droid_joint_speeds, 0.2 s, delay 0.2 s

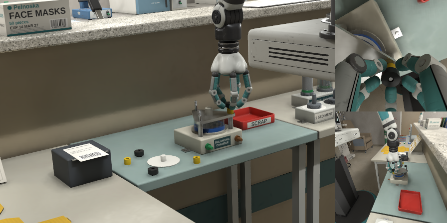R joints 5 42 115 0 23 167, 520 -37 124, 0 0 -100, -99 -14 0, 33, tips 0 -24 147, 23 -8 147, 14 20 147, -15 20 147, -24 -8 146. Torso joints 799. Base. Camera -678 972 532, 81 -53 -26, -56 -82 -6

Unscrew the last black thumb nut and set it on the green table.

[0.00, 0.00, -0.02, -0.01, 0.01, -0.25, 0.94, 0.000, -0.011, 0.001, -0.017, 0.005, 0.000, -0.007, -0.015, 0.000, 0.007, -0.010, 0.000, 0.009, 0.003, 0.000, 0.000, 0.000, 0.000, 0.00]
